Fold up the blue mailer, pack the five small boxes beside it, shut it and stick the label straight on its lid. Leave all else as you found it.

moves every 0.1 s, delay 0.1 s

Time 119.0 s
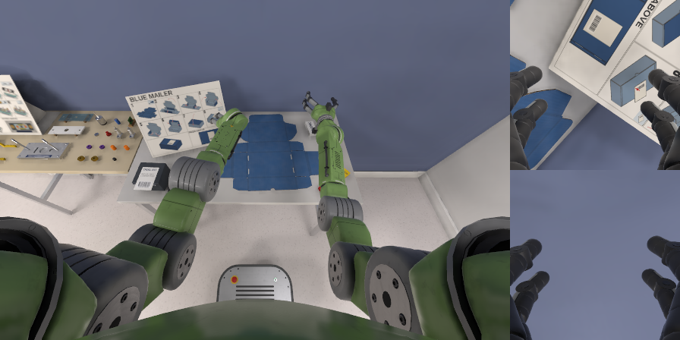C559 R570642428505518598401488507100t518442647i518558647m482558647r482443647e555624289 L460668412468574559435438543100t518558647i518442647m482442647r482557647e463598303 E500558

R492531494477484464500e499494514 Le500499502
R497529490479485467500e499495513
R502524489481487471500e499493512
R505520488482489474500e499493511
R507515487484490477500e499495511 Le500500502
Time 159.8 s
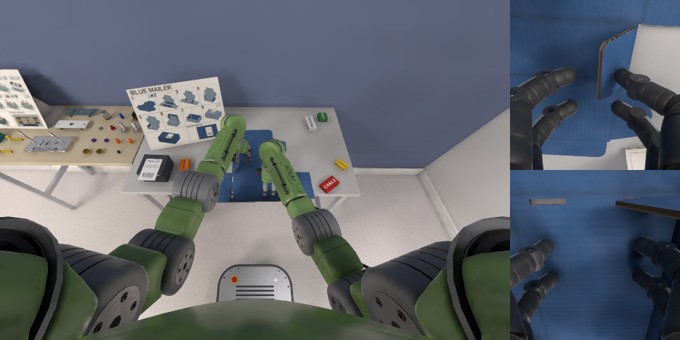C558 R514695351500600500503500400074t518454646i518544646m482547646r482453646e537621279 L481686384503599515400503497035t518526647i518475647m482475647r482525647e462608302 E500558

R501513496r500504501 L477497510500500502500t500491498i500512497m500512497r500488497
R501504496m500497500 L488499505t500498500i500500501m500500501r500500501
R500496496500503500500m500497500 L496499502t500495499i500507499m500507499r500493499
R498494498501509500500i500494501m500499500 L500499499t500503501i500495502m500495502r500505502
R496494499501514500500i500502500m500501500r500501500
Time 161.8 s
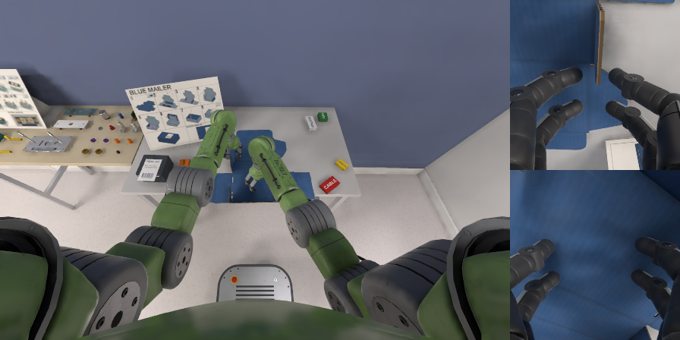C559 R505693352500600500417500445076t518454646i518546647m482546646r482454646e532616281 L470685387500599515400501497024t518520647i518480647m482480647r482519646e458607302 E500558

R495499501500517500500
R494500501500517500500
R494500501500518500500
R494500501500518500500
R495500501501517500500
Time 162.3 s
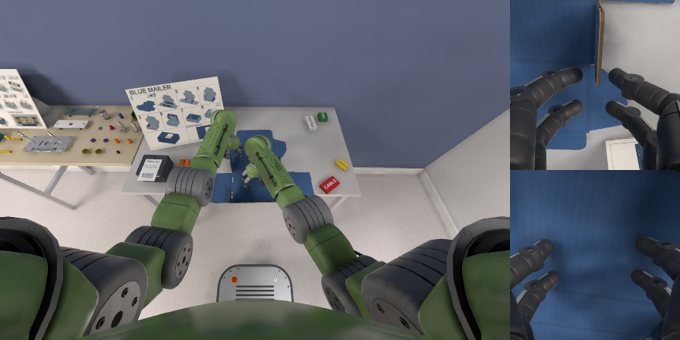C559 R501693353500600499402500480076t518454646i518546647m482546646r482454646e530614284 L470685387500599515400501497024t518520647i518480647m482480647r482519646e458607302 E500558

R496504500501513500500
R498510499500508500500
R499515499
R500517499500501500500
R502518498r500501501
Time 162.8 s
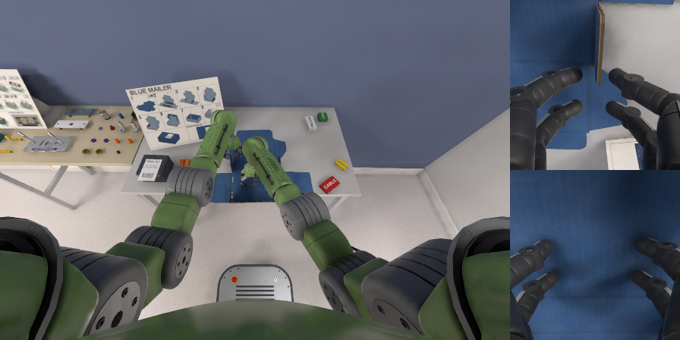C558 R499696355500600501400500497074t518454646i518545646m482545646r482452646e529614286 L470685387500599515400501497024t518520647i518480647m482480647r482519646e458607303 E500558

Ri500502501m500502501
Rt500500501r500502502
Ri500503502r500503502
hold
Rm500503502
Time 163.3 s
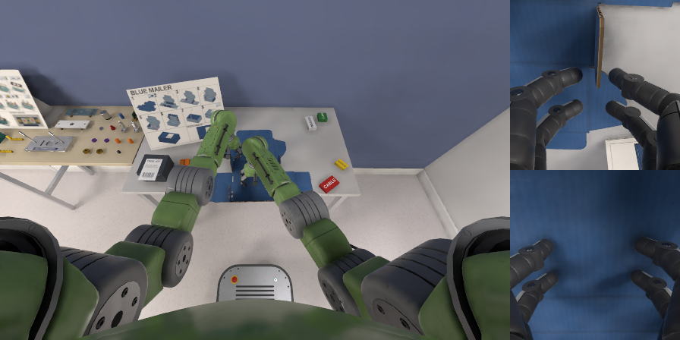C558 R499696357500600501400500497074t518454647i518544646m482545646r482452646e528614288 L470685388500599515400501497024t518520647i518480647m482480647r482519646e458606305 E500558

Ri500504502r500504502
L500502503
hold
Ri500505502m500503501
Rr500504502
Rm500504501
Rm500504500 Lt500495500i500505500m500505500r500496500
Ri500505501
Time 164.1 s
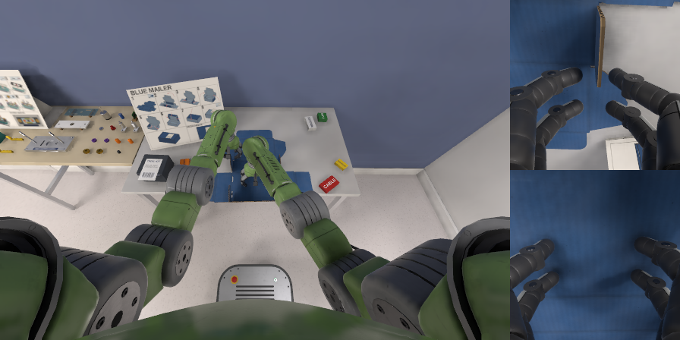C558 R499696357499600501400499497075t518454647i518545647m482545647r482453646e529614289 L470685388500599515400501497024t518520647i518480647m482480647r482519646e458606306 E500558

Ri500505501 L499502502t500495500i500505500m500505500r500496500
Lt500495500i500505500m500505500r500496500
Ri500505501 Lt500495500i500505500m500505500r500496500
Ri500506501 Lt500495500i500505500m500505500r500496500
Lt500495500i500505500m500505500r500496500
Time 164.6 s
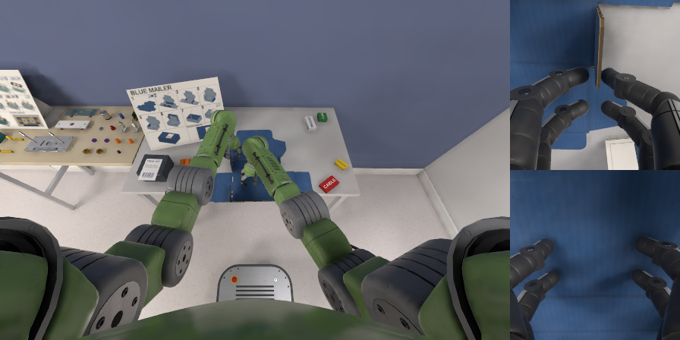C558 R499696357500600501400500497075t518454647i518545647m482546647r482454647e528614289 L470685388500599515400501497009t518512647i518487647m482487647r482514646e458607305 E500558

Lt500495500i500505500m500505500r500496500
Lt500495500i500505500m500505500r500496500
Lt500500499i500501500m500504500r500496500
Ri500506501 Lt500501499r500495500
Rm500503500 Lt500498499i500503499m500502499r500499500
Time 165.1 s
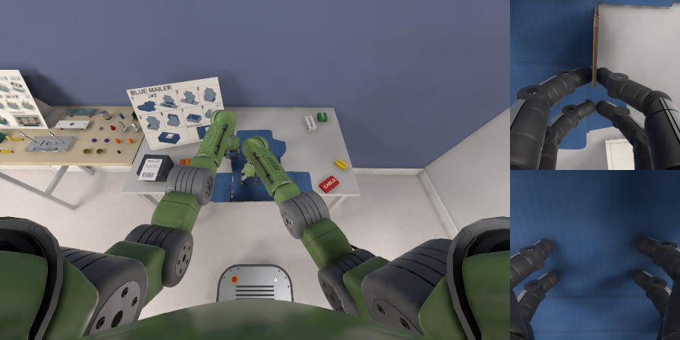C558 R499696357500600501400500497076t518454647i518546646m482546647r482454647e528614289 L470684388500599515400501497000t518507647i518491648m482494647r482509647e458606305 E500558

Lt500491497i500511495m500510495r500492496
Lt500485494i500519491m500519490r500484491
Ri500507501 Lt500482491i500525486m500523486r500478487
Lm500522487r500479488
Rr500504501 L500501501501500500500t500484492
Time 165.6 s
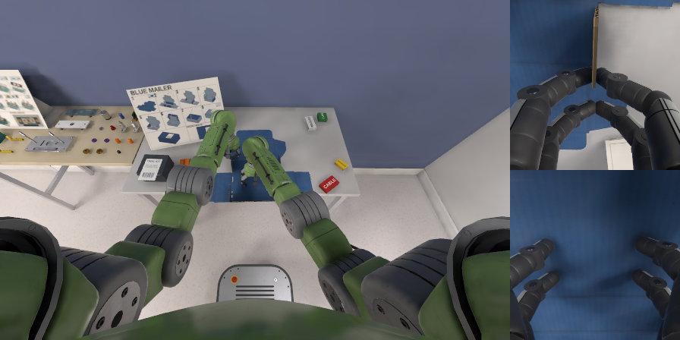C558 R499696357500600501400500497076t518454647i518546646m482546647r482454647e528614289 L470685388500599515400501497000t518506646i518492647m482496646r482507646e458607305 E500558

L500496493505500501500i500524487
R501519497 L500491484509500501500
Rm500503500 L500490476512500500500
L500493472513500500500
Rr500503502 L500497469513500501500
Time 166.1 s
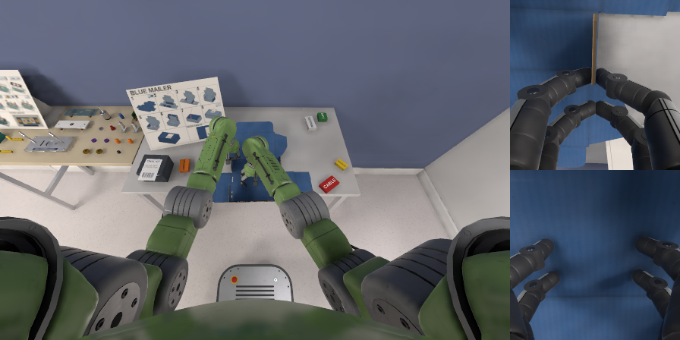C558 R499696356500600501400500497076t518454647i518546646m482547647r482454646e528614288 L470680382500596528400500497000t518505646i518492647m482496646r482506646e457614290 E500558

Rt500500499 L500502468513500501500
L500508468513500501500
Rm500502500 L501513470513500501500
L500516474512500500500
Rt500500501 L500517478510500500500
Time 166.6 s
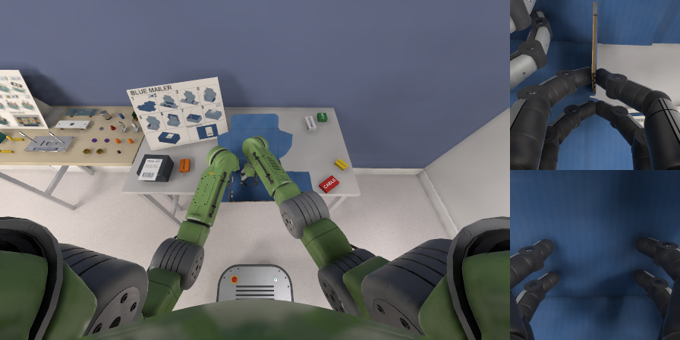C558 R499696357500600501400500497075t518454646i518546646m482548646r482454646e528614289 L471679367498585553400500497000t518505646i518492647m482496646r482506646e452624260 E500558

L499513488506500501500
Ri500508502m500499500 L500508497
Rr500504502
L499505501499500500500
R502516497t500502499i500501501m500497500r500505501
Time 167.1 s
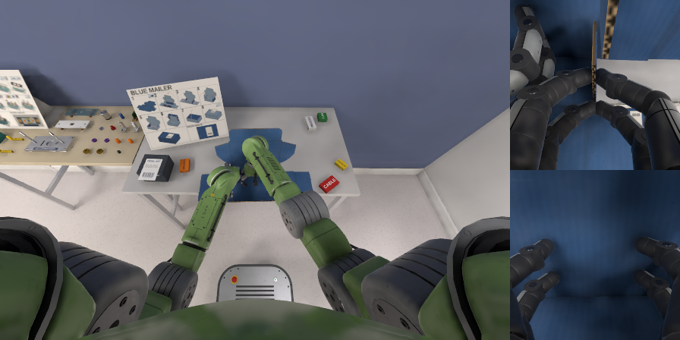C558 R499696357500600501400500497075t518454647i518545646m482547646r482454646e528614289 L471682361498578562400500497000t518505646i518492647m482496646r482506646e450627249 E500558

R503504496t500508499i500492500m500492500r500509500
R506488494t500511500i500488500m500488500r500512500
R511469493t500512500i500489500m500488500r500512500
R516455494t500511500i500489500m500488500r500511500
R524457493t500505499i500492499m500493499r500507499
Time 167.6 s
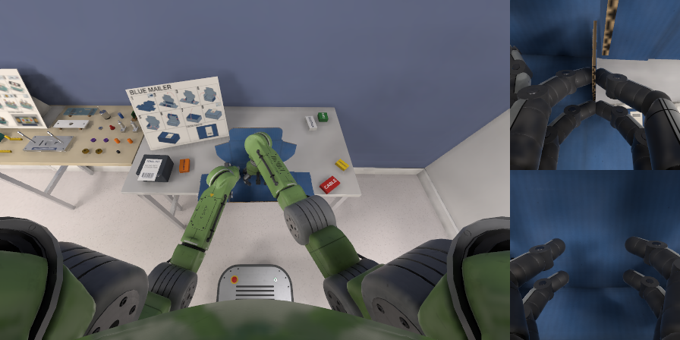C559 R503686353500600500400500497053t518466646i518536647m482535646r482466647e531612283 L471681360499579562400501497000t518505646i518492647m482496646r482506646e450626247 E500558

R532464495t500513497i500478495m500480495r500521495
R541478498t500502500i500497500m500497500r500502500
R547491500t500506500i500493499m500492499r500508499
R541503501t500496502i500507502m500506503r500493502 Li499524487r500480489
R531511501t500497501r500495501 Li499524487
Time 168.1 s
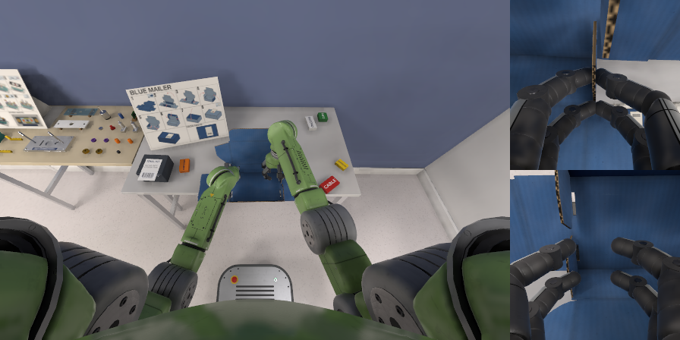C558 R523674352500600500400500497031t518476646i518523645m482523645r482478645e539608277 L471682360499579562400501497000t518505646i518492647m482496646r482506646e450627248 E500558

R517521500 Li499524487
R506528499 Li498524487
R500528499m500501500 Li498524487
R500525499 Li498524487
R500515499 Li498524487
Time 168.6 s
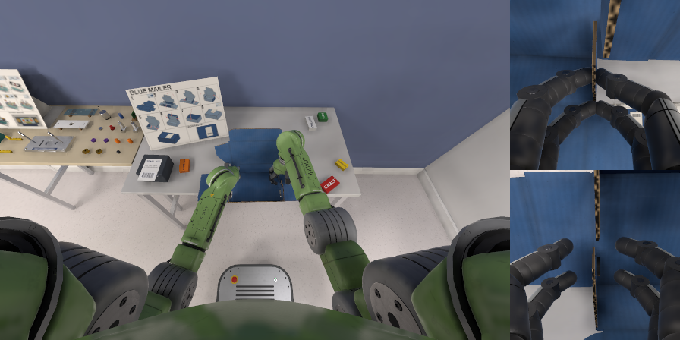C559 R529687352500600499400500497039t518472646i518527646m482527647r482472646e542613277 L471682360498579562400501497000t518505646i518492647m482496646r482506646e450627247 E500558

Li498524487
Li498524487
Li498524487
Li498524487
Li498524487
Li498524487
R500499499 Li498524487
Lt501485492i498524487
Li498524487
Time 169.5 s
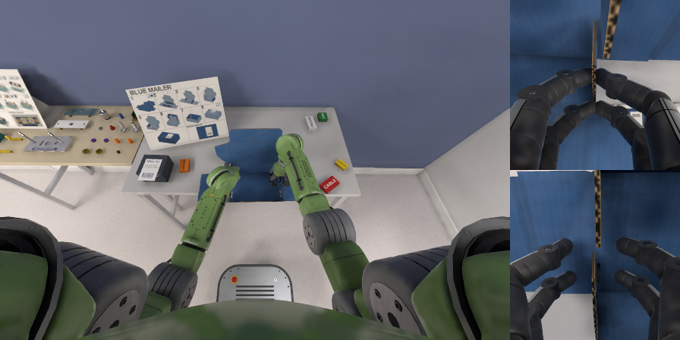C559 R529689352500600500400500497039t518472646i518527646m482528647r482472646e542615277 L471682360498579562400501497000t518505646i518492647m482496646r482506646e450627248 E500558

R499500499 Li498524487
Li498524487
Rt500505500i500496500m500494500r500504500 Li498524487
Li498524487
Rt500505500i500496500r500504500 Li498524487
Rt500505500i500496500m500494500r500504500 Li498524487
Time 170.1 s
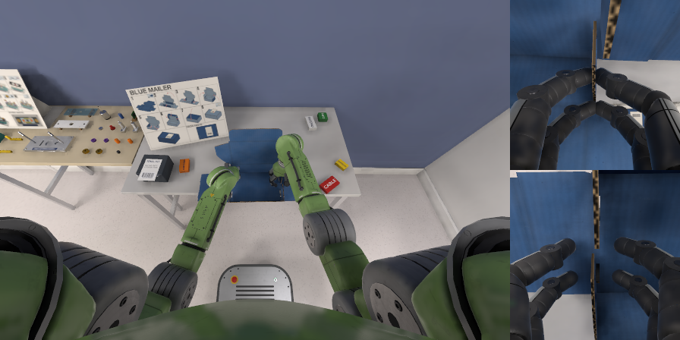C558 R529689352500600500400500497035t518475646i518526646m482525647r482474646e542615277 L471682360498579562400501497000t518505646i518492647m482496646r482506646e450627248 E500558

Rt500505500i500496500m500494500r500504500 Li497524487
Rt500505500i500496500m500494500r500504500 Li497524487
Rt500505500i500496500m500494499r500504500 Li497524487
Rt500505500i500496500m500494499r500504500 Li497524487
Rt500505500i500496500m500495500r500504500 Li497524487
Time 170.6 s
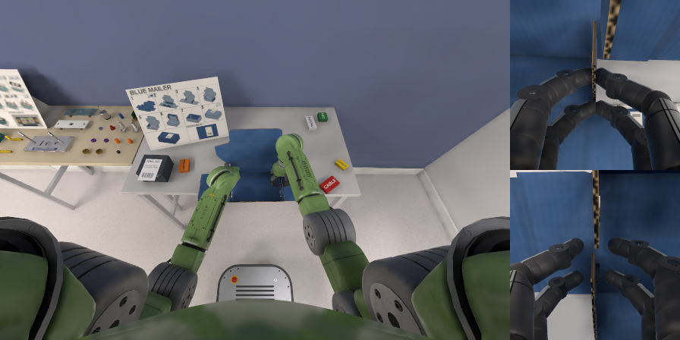C558 R529689352500600500400500497020t518483646i518520646m482516647r482480646e542615277 L471682360498579562400501497000t518505646i518492647m482496646r482506646e450627248 E500558

Rt500505500i500496500m500496500r500504500 Li497524487
Rt500505500i500496500m500496500r500504500 Li497524487
Rt500505500i500496500m500495500r500504500 Li497524487
Rt500505500i500496500m500495500r500504500 Li497524487
Rt500505500i500496500m500495500r500504500 Li497524487
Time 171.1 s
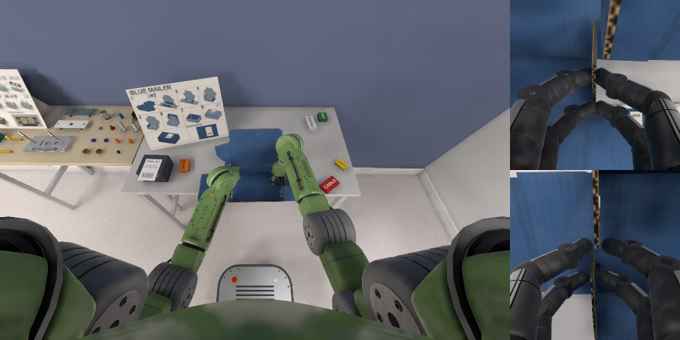C558 R529689352500600500400500497007t518491646i518514646m482509646r482486646e542615277 L471682360498579562400501497000t518505646i518492647m482496646r482506646e450627248 E500558

Ri500496500r500504500 Li497524487
Rt500501500i500495500r500504500 Li497524487
Rt500502499i500497499m500497499r500503499 Li497524487
Rt500506497i500492496m500491496r500508496 Li497524487
Rt500511495i500487494m500485493r500513494 Li497524487
Rt500511494i500486493m500485492r500513493 Li497524487
Rt500510495r500513494 Li497524487
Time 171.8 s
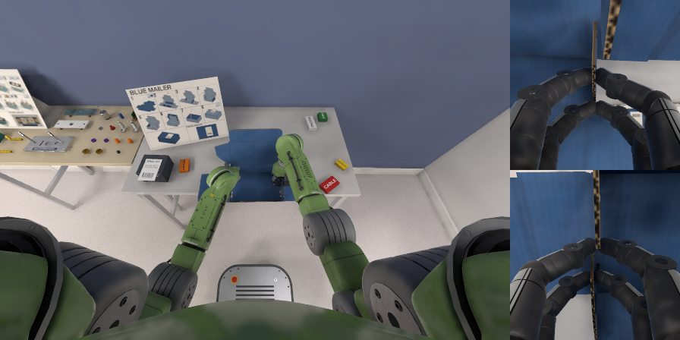C558 R529689352500600500400500497000t518496646i518510646m482504646r482490646e542615277 L471682360498579562400501497000t518505646i518492647m482496646r482506646e450627248 E500558

Li497524487
Li497524487
Rm500487493 Li497524487
Li497524487
R499503500 Li497524487
R497510499 Li497524487
R495516499 Li497524487
R495521498 Li497524487
R495524497 Li497524487
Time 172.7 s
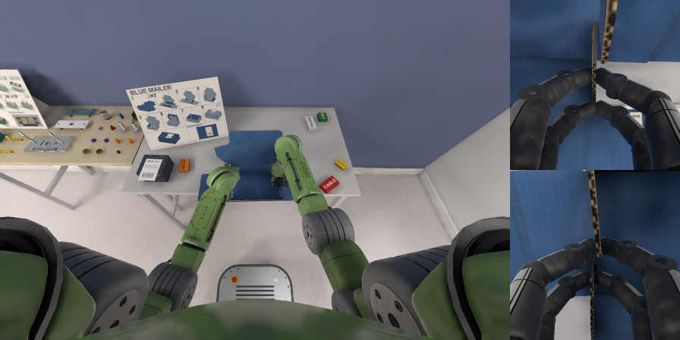C558 R528691353500600501400500497000t518496646i518510646m482504645r482490646e541615278 L471682360498579562400500497000t518505646i518492647m482496646r482506646e450627248 E500558

R496525496 Li497524487
R498521495m500489496 Li497524487
R499516494m500488495 Li497524487
Li497524487
Li497524487
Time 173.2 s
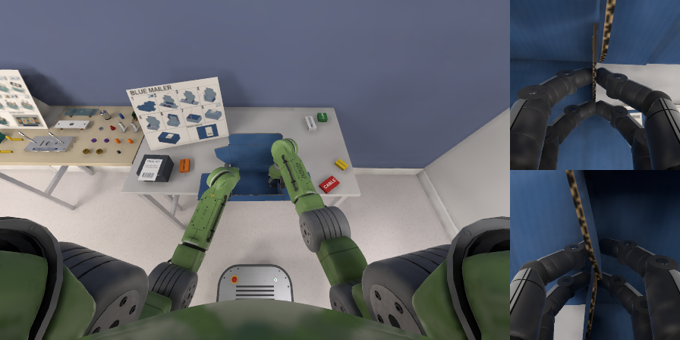C558 R526696354500600501400500497000t518496645i518510645m482503645r482489645e540617280 L471683360498579562400500497000t518506646i518493647m482496646r482506646e450627249 E500558

Li497524487
Lt500492496i498513494m500511494r500489495
Lt500499500i500501500m500501500r500499500
Lt500501500i500499500m500499500r500501500
Lt500501500i500499500m500499500r500501500
Lt500502499i500498499m500498499r500502499
Lt500502499i500498499m500498499r500502499
Lt500509500i500491500m500491500r500508500
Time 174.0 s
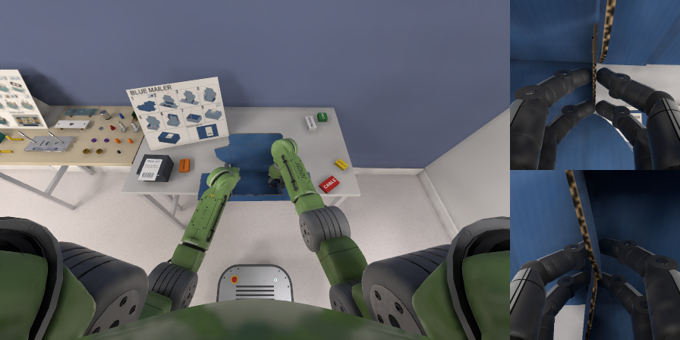C558 R525696354501600501400501497000t518496646i518510645m482503645r482489645e540617280 L471683360498579562400500497003t518508646i518490647m482493646r482509646e450627248 E500558

Lt500514500i500487500m500485501r500514501
Lt500517500i500484500m500481501r500518501
Lt500512500r500513501
hold
hold
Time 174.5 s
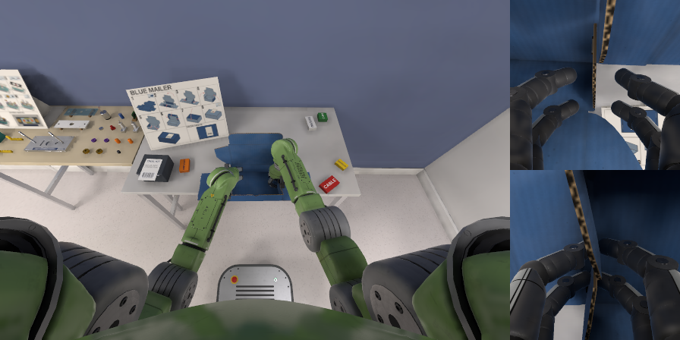C558 R525696354501600501400501497000t518496646i518510645m482503645r482489645e540617280 L471683360498579562400500497037t518527646i518474646m482474647r482527647e450627248 E500558

Lr500501500
Lm500499500
L500492498
L500476493
L499470490497500498500
L496475490494501495500
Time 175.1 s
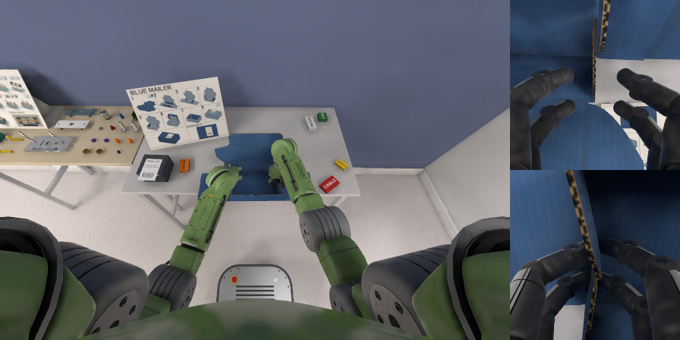C558 R525696354501600501400501497000t518496646i518510645m482503645r482489645e540617280 L471678358498579562400500497040t518528646i518472646m482472647r482528647e450626247 E500558

L492485492490502493500
L490494493486503491500
L489499493484504490500
L488500493484504489500
L488500493484504489500
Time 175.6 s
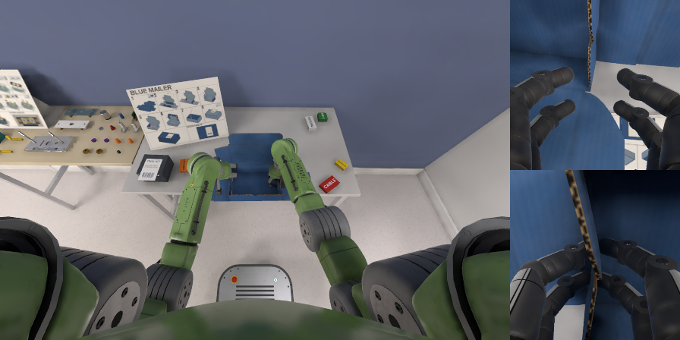C558 R525696354501600501400501497000t518496645i518510645m482503645r482489645e540617280 L468671353510587548401512499040t518528646i518472646m482472647r482528647e449621249 E500558

L488500493484504489500
L488500493484504489500
L488501493484504490500
L483504492485503489500
L474509488486503487500
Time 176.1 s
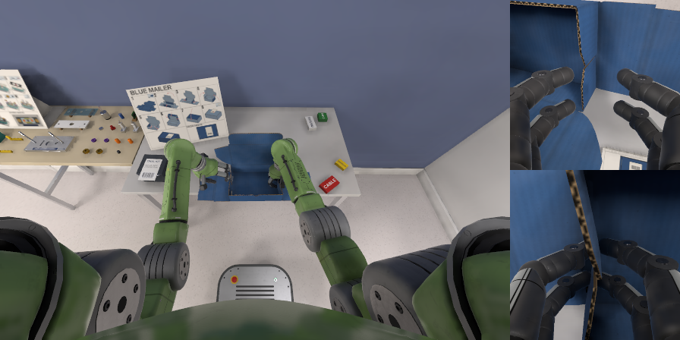C558 R526696354501600501400501497000t518496645i518510645m482503645r482489645e540617280 L461671347533593517406533500040t518528646i518472646m482472647r482528647e447615260 E500558

L466515484490503487500
L459520483495502487500
L456525482498501488500
L457529483500500490500
L465536486500500493500
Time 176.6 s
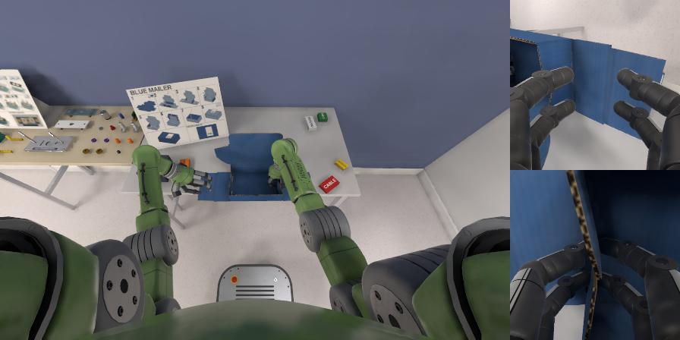C558 R526696354501600501400501497000t518496645i518510645m482503645r482489645e540617280 L445678339553585502416553498040t518528646i518472646m482472647r482528647e439615268 E500558

L478544492500500496500
L495541497
L511528500
L522515501
L529506501500499501500
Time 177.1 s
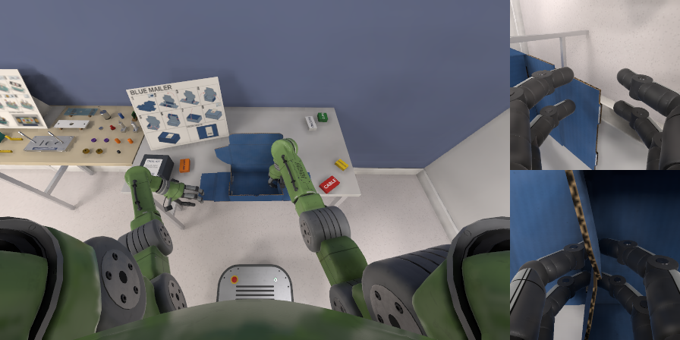C558 R526696354501600501400501497000t518496645i518510645m482503645r482489645e541617280 L435698334563578502422563498040t518528646i518472646m482472647r482528647e433622271 E500558

L525493502499499501500
L514477502498500501500
L508466502497500501500
L510460502496500501500
L517459503496501502500
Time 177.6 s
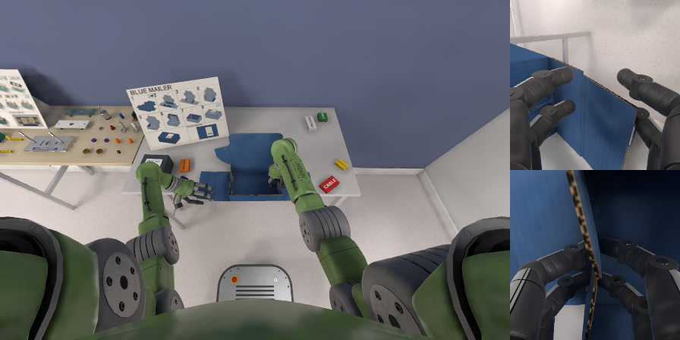C558 R526696354501600501400501497000t518496645i518510645m482503645r482489645e540617280 L444691334560580500420560496040t518528646i518472646m482472647r482529647e438620267 E500558

L523461503496501502500
L528464503497500501500r500497499
Re500504498 L533468503498500501500e510495494
Re500503498 L537474503499501501500r500496499e510504494
Re500503498 L539481502499501501500r500496499e510505495
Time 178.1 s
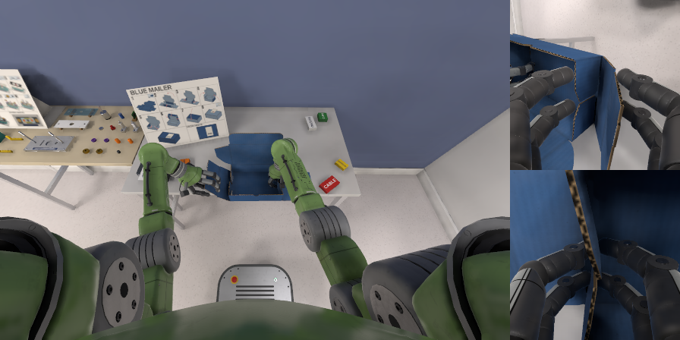C558 R526695354501600501400501497000t518496645i518510645m482503645r482489645e540616280 L457670335557582496418556492040t518528646i518472646m482472647r482530647e443612264 E500558

L538487502499501501500r500496499
L535493502500501502500r500496499
L533500502500501504500r500496500
L533506502500501506500r500495500
L531512503500501508500
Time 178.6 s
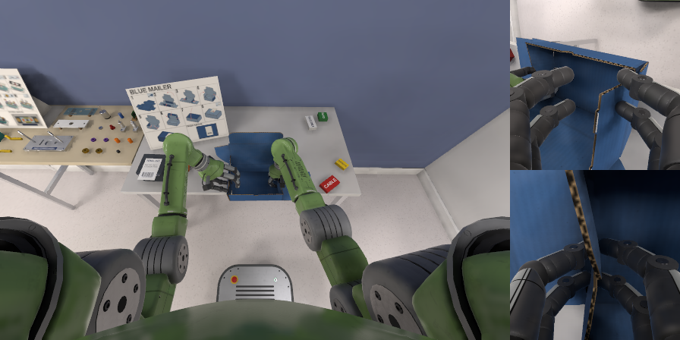C558 R526695354501600501400501497000t518496645i518510645m482503645r482489645e540615280 L477664335552585495414551493040t518528646i518472646m482472647r482530647e448613262 E500558

L528518502500500509500
L524523501499500508500r500493499
L519524501499501508500
L513519501500501506500
L506510501
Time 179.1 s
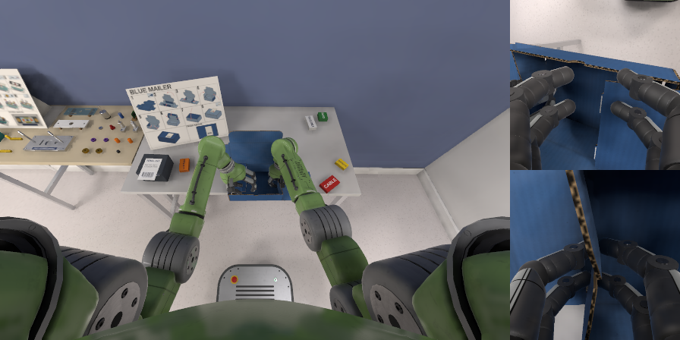C558 R525695354501600501400501497000t518496645i518510645m482503645r482489645e540615280 L490673336537593494407536494040t518528646i518472646m482472647r482524646e453615265 E500558

Lr500502500
Lr500503501
Lr500504501
Lr500505501
L493496501500500498500r500506502
R500513494 L482485500500499494500r500507502
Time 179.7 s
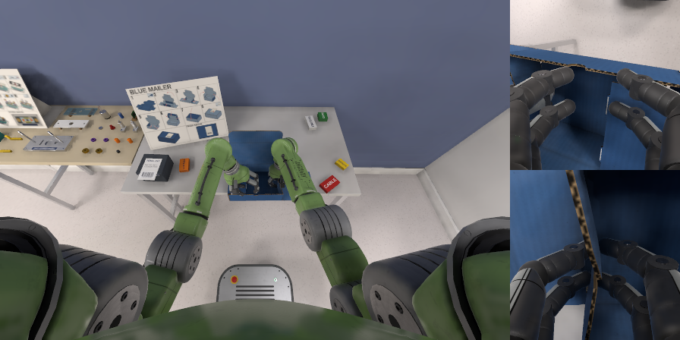C558 R525695354501600501400501497000t518496645i518510645m482503645r482489645e540615280 L491675336535594494406534495040t518528646i518472646m482472647r482523645e453616265 E500558

R500511494 L470477500500499491500r500508502
R499509494 L460476500500499490500
R499507494 L453480500500500489500
R500504494 L449486499500500489500r500499499
R500503494 L448490502501500490500r500497499
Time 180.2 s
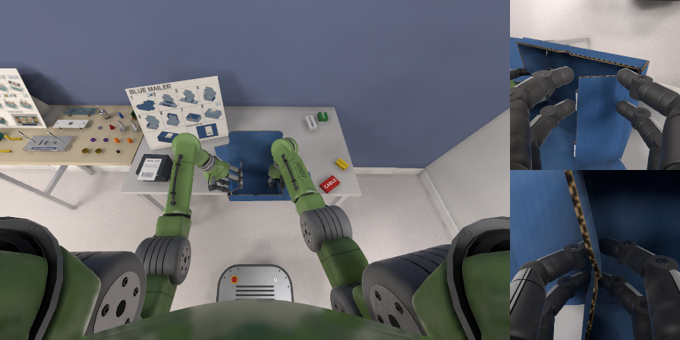C559 R525694353500600501400500497000t518496646i518510645m482503645r482489645e540615279 L475665335549587495413549493040t518528646i518472646m482472647r482531648e448613261 E500558

R500501496 L448493506503499490500
R501500497 L449497511503499491500
L451502516504500493500
L456510519504500495500
L463522517503500496500
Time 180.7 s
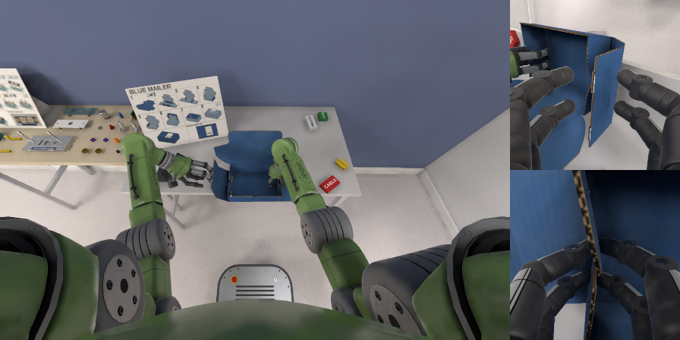C559 R525694352500600500400500497000t518496646i518510646m482503645r482489646e540615278 L450662339563577499423563495040t518528646i518472646m482472647r482528647e437610270 E500558

L472533513502500496500
L481543508502499497500
L488545504501499499500
L491540502501499500500
L494527502501499500500
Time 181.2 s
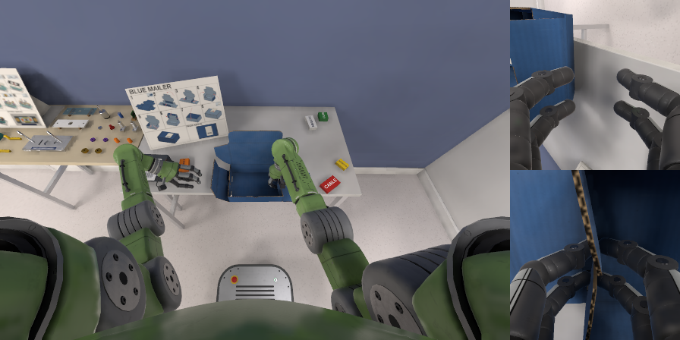C559 R526694352500600500400500497000t518496646i518510646m482503645r482489646e541615277 L433680347571570501430571498040t518528646i518472646m482472647r482528647e427616281 E500558

L499512500
L501503499
hold
hold
hold
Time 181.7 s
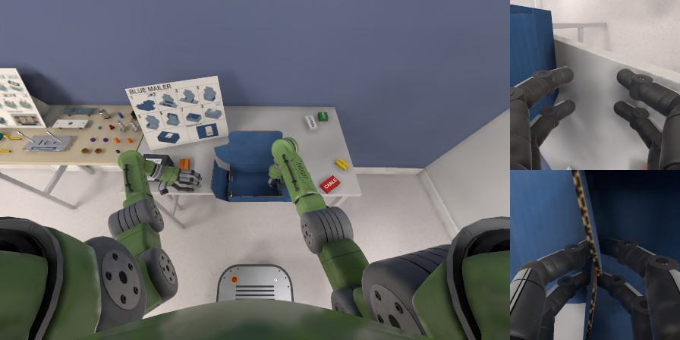C559 R526694352500600500400500497000t518496646i518510646m482503645r482489646e541615277 L432688347571570502430571498040t518528646i518472646m482472647r482528647e425618283 E500558

hold
L501498498
L502497497
hold
hold
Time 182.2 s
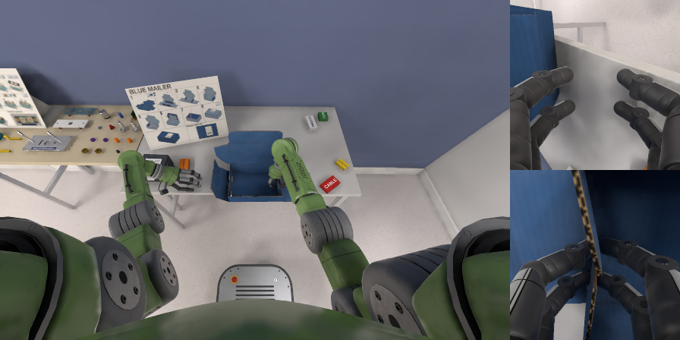C559 R526694352500600500400500497000t518496646i518510646m482503645r482489646e541615277 L432687347571570502430571498040t518528646i518472646m482472647r482528647e425618282 E500558

hold
L512498501500501501500
L525496502500502503500
Re500506499 L531490501500501506500
L533484500500500507500
L534481499500500508500
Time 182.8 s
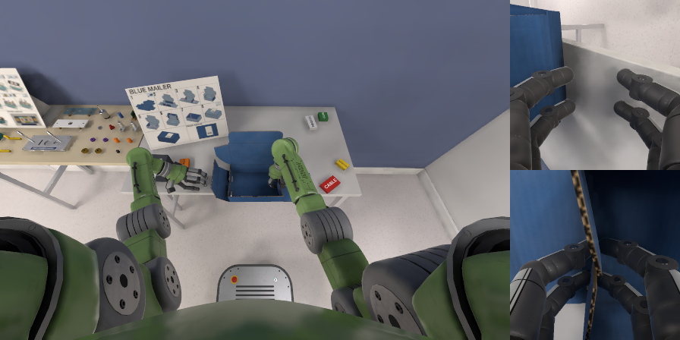C559 R526694351500600500400500497000t518496646i518510646m482503645r482489646e541615277 L440685348567574501426567499040t518528646i518472646m482472647r482528647e431619279 E500558

L533481500500500509500
L533483500499500511500
L535486500499500512500
L536492500500501513500
L536498500500501513500
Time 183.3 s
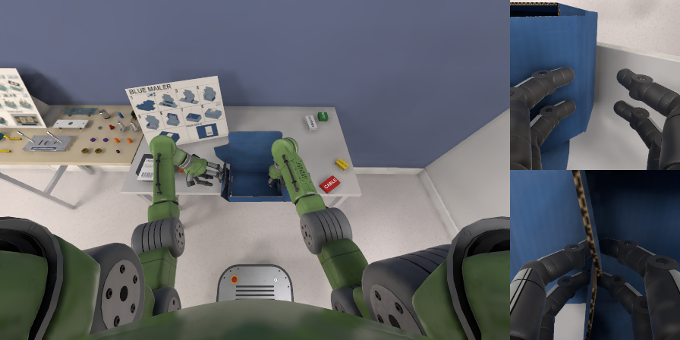C559 R525694352500600500400500497000t518496646i518510646m482503645r482489646e541616277 L456677348553585501415553498039t518528646i518472646m482472647r482528647e443618272 E500558

L531505500500500512500
L523512500500500510500i500499501
L516517499500500511500
L510519499500500513500
L505519498499500516500
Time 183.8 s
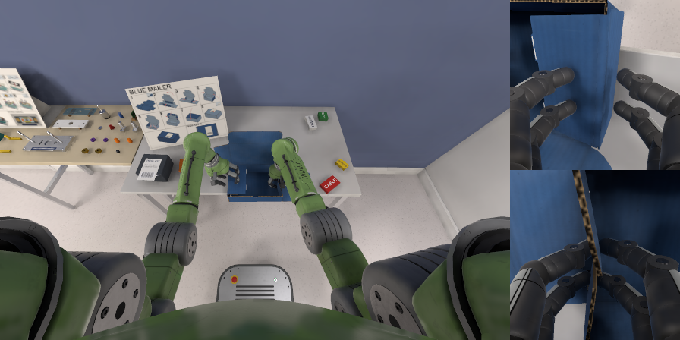C559 R525694352500600500400500497000t518496646i518510646m482503645r482489646e541616277 L472680348530595501405530499040t518528646i518472647m482473646r482528647e450619271 E500558

L501516499499500517500m500499501
L497513499500500515500
Rt500509496m500487494r500515494 L495511499500500513500i500501499
L495507499m500501500
hold
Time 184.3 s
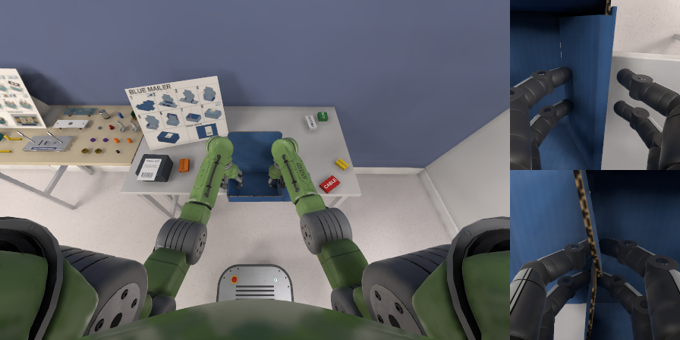C559 R525694352500600500400500497000t518496646i518510646m482503645r482489646e540616277 L471688348503600500400503498041t518528646i518471647m482470647r482528647e455620273 E500558

L499500499501500501500m500502499
Lm500503499
L499500499i500502500
Lt500498500i500500501m500501499r500497500
Lt500495500i500499500m500501500r500495500
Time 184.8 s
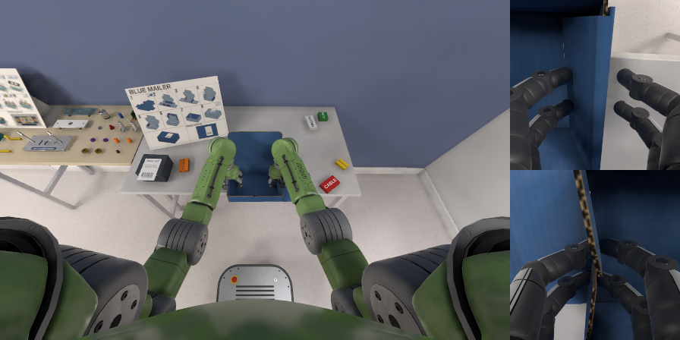C559 R525694352500600500400500497000t518496646i518510646m482503645r482489646e540616277 L471689348500600500400500499041t518528646i518471646m482471647r482528647e455621272 E500558

Li500499500r500495500
Lt500496500m500500501r500495500
Lt500496500m500501500r500495500
Lt500496500m500501500r500495500
Lt500496500r500495500
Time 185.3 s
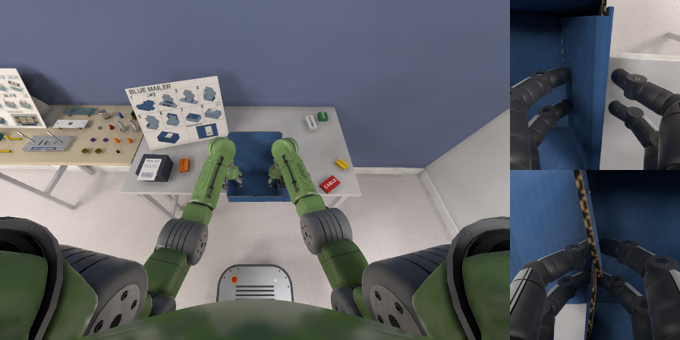C559 R525694352500600500400500497000t518496646i518510646m482503645r482489646e540616277 L471689348500600500400500499036t518522646i518470646m482469647r482522647e455621272 E500558

Lt500496500r500495500
Lt500496500r500495500
Lt500496500r500495500
Lt500496500r500495500
Lt500496500r500495500
